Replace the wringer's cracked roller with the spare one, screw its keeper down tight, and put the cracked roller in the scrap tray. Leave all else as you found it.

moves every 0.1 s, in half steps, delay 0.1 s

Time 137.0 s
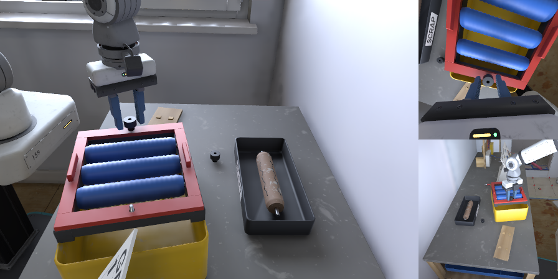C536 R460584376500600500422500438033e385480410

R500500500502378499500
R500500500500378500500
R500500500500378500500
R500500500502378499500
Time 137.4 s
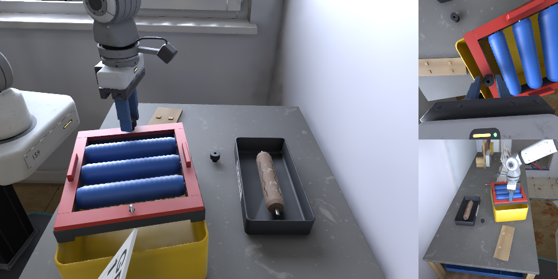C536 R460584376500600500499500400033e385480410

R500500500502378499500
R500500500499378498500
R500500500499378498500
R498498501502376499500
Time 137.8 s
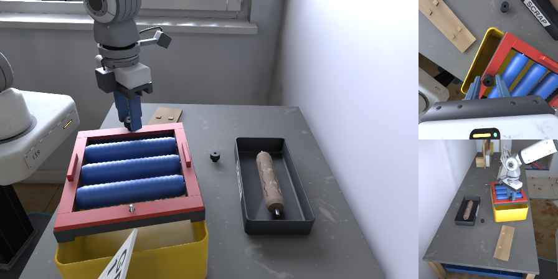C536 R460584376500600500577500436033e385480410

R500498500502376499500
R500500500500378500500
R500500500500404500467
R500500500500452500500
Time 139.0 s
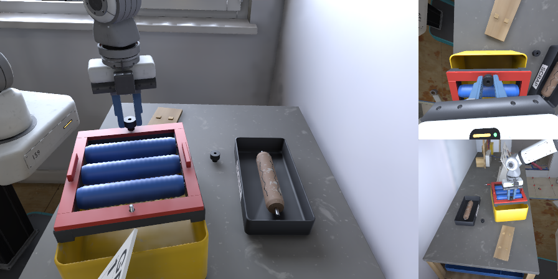C536 R460584376500600500598500517022e385480410

R500500500498622501500
R500500500498624501500
R500500500498622501500
R498500501499622503500
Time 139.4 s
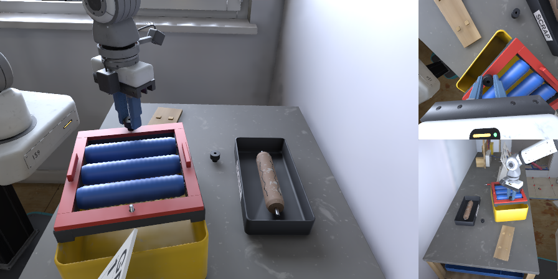C536 R460584376500600500576500435022e385480410

R498500501499622503500
R498500501499622503500
R498500501499624503500
R498500501499624503500
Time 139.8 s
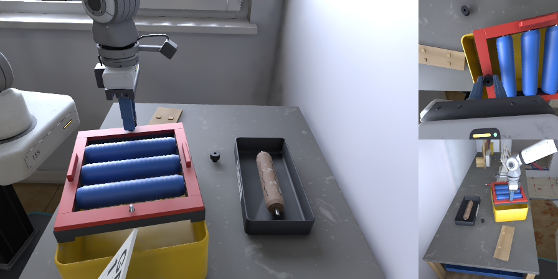C536 R460584376501600500499500400022e385480410

R498500501499622503500
R498500501501622502500
R498500501501622502500
R498500501501622502500
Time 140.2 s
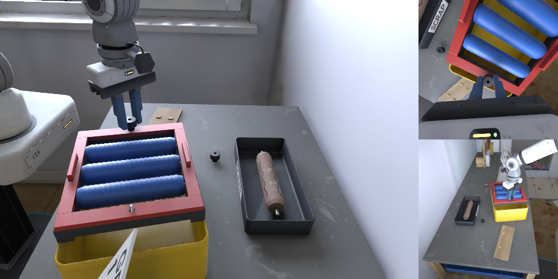C536 R460584376501600500421501438022e385480410

R498500501502622503500
R498500501502624503500
R498500501501624502500
R498500501501622502500
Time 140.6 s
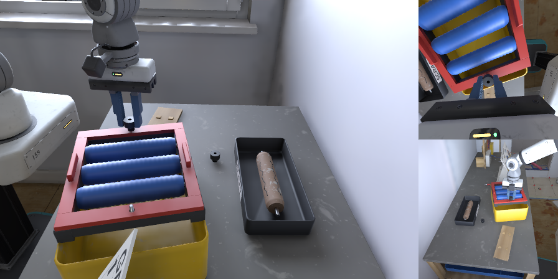C536 R460584376501600499402501522022e385480410

R498500501501622502500
R498500501501622502500
R500500500501624502500
R500500500503624501500
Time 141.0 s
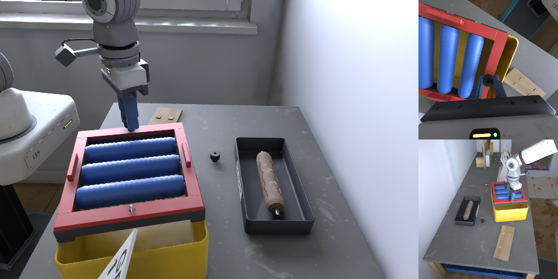C536 R460584376501600499455501589022e385480410

R500500500503596501500
R500500500503548501500
hold
hold
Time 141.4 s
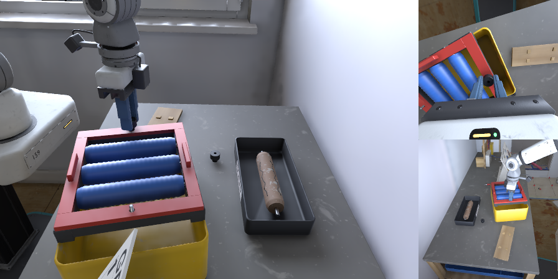C536 R460584376500600499519501598022e385480410

R500500500503500501510
hold
hold
hold
hold
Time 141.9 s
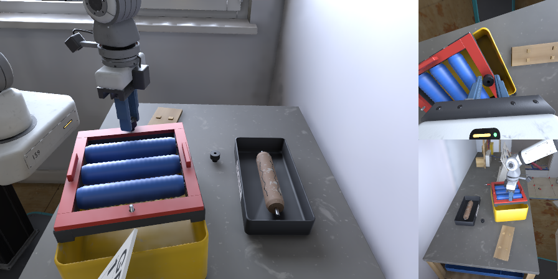C536 R460584376500600500519500598032e385480410

R500498500500500500500
R500498500500492500500
R500500500500452500500
R500500500500406500500
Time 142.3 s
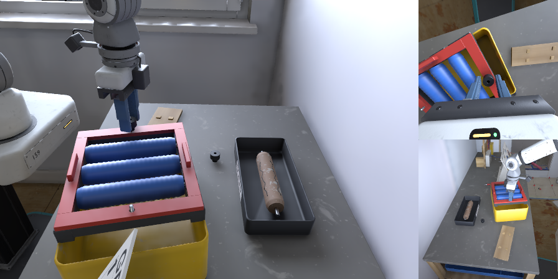C536 R460584376500600500517500598032e385480410

R500500500502382499500
R498500501502378499500
R500500500502378499500
R500500500500378500500
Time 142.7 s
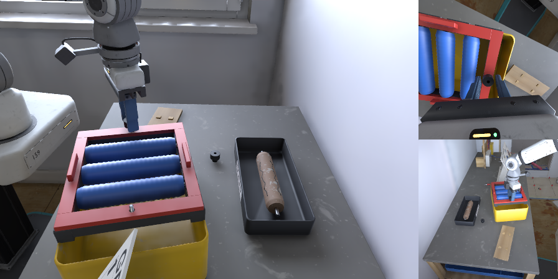C536 R460584376500600500445500583032e385480410

R500500500500378500500
R500500500502376499500
R500498500502376499500
R500498500502378499500
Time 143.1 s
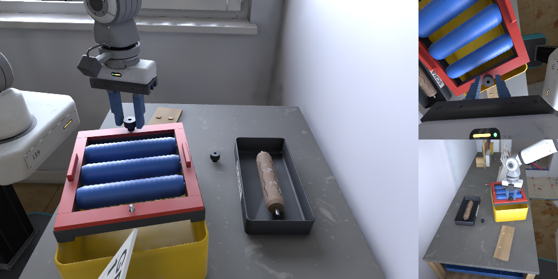C536 R460584376500600500400500510032e385480410

R500500500500378500500
R500500500500378500500
R500500500502378499500
R498500501502378499500
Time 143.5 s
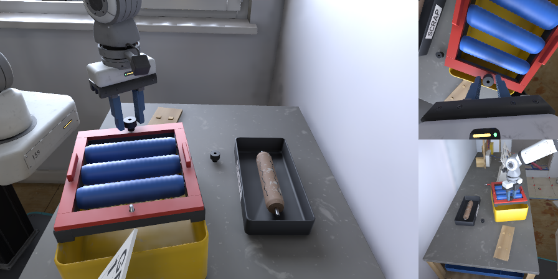C536 R460584376500600500429500429032e385480410

R500500500502378499500
R500500500500378500500
R500500500500378500500
R500500500500376500500
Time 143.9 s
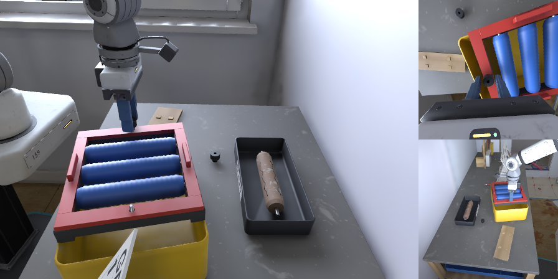C536 R460584376500600500510500400032e385480410

R500498500502376499500
R500500500502378499500
R500500500501378497500
R500500500499378498500
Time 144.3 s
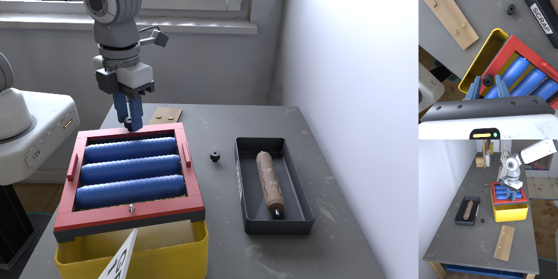C536 R460584376500600500577501436032e385480409

R500498500500378500500
R498500501500386500467
R500500500502426499500
hold
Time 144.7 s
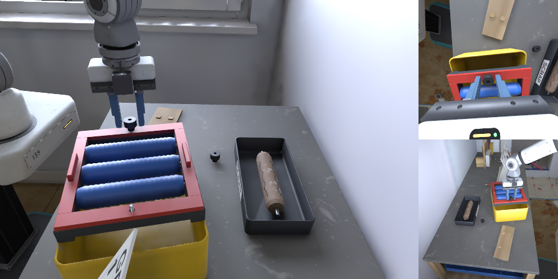C536 R460584376500600500596500528032e385480410

R500500500500496500500
R500500500
hold
R500500500500508500500
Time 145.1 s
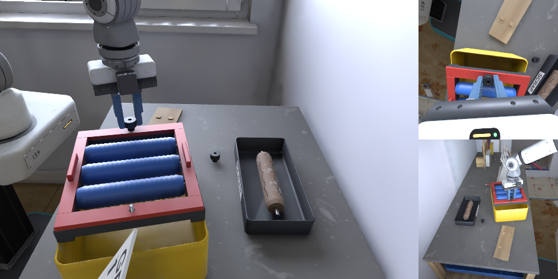C536 R460584376500600500592500540023e385480410

R500500500500550500500
R500500500498594501500
R500500500498618501500
R500500500498624501500
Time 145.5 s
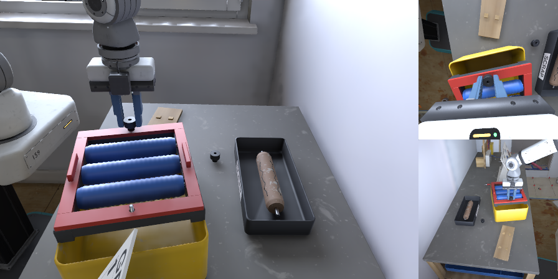C536 R460584376500600500600500496023e385480410

R500500500499624503500
R499500498499622503500
R497500499499622503500
R498500501499624503500
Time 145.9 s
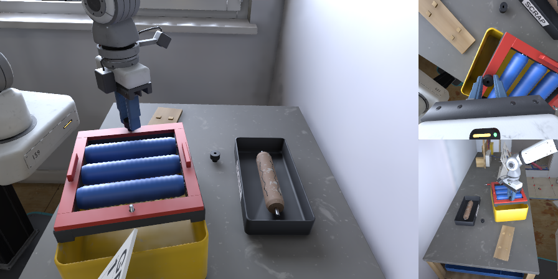C536 R460584376501600500560500420023e385480410

R498500501499624503500
R498500501500624504500
R498500501500624504500
R498500501501624502500
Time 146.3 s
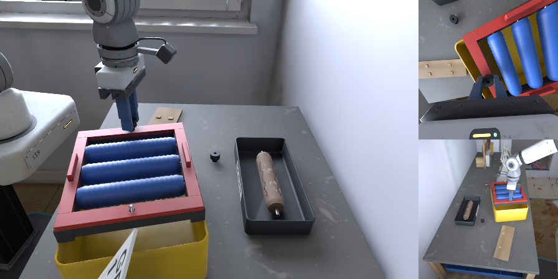C536 R460584376501600500475500403023e385480410

R498500501501624502500
R498500501501624502500
R498500501501624502500
R498500501501622502500
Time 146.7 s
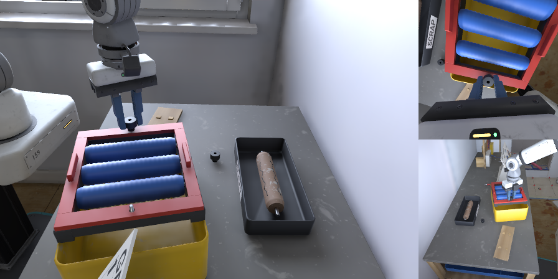C536 R460584376501600499409500459023e385480410

R499500503501622502500
R499500503501622502500
R499500503501606502500
R499500503501586502500
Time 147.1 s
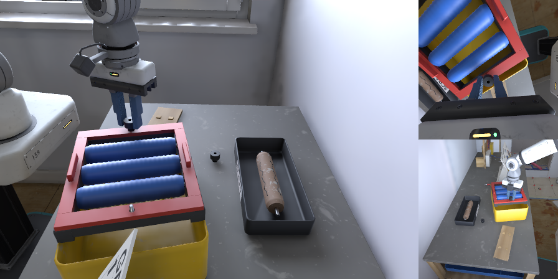C536 R460584376501600499410501543023e385480410

R499500503501564502500
R500500500503546501500
R500500500503526501500
hold
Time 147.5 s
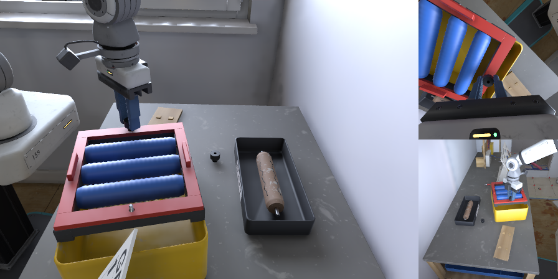C536 R460584376500600499433501574023e385480410

R500500500501506502500
hold
hold
R500500500501504502511
hold
